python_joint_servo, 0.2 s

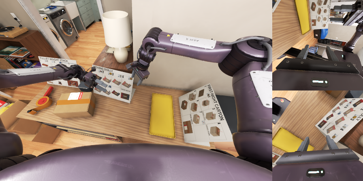R joints 100 21 -99 85 -69 12 -148, 539 7 371, 7 27 -96, 81 55 21, 60. L joints 100 50 -140 76 0 83 -38, 486 207 352, -37 -86 -34, -14 -31 94, 60. Torso joints 870. Base. Head 0 54. Camera 131 6 821, 58 0 -81, 0 -100 0
right.servo_j([1.738, 0.363, -1.728, 1.490, -1.199, 0.208, -2.584])
right.gripper.move(0.060)
left.servo_j([1.752, 0.866, -2.436, 1.322, 0.004, 1.448, -0.657])
left.gripper.move(0.060)
torso.move(0.870)
base.move(0.000, 0.000, 0.000)
head.move(0.002, 0.944)

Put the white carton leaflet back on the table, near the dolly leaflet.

right.servo_j([1.674, 0.576, -1.683, 1.582, -1.204, 0.261, -2.460])
right.gripper.move(0.051)
left.servo_j([1.753, 0.866, -2.437, 1.324, 0.004, 1.447, -0.658])
head.move(-0.001, 0.943)
